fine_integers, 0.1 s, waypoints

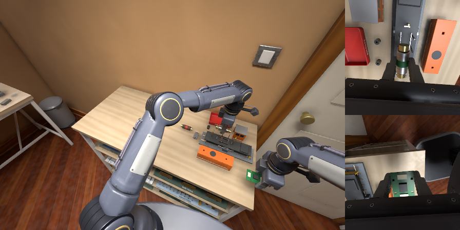R 325 -259 117, 0 0 -100, -98 19 0, 45. L 535 -120 136, 0 0 -100, -98 18 0, 24. Base. Camera 51 18 683, 67 17 -72, 25 -97 0
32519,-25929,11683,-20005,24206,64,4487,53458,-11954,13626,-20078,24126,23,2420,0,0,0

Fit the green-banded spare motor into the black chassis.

32520,-25845,11706,-20112,24135,-32,3661,52446,-14325,12209,-20055,24228,-14,19,36,-31,3
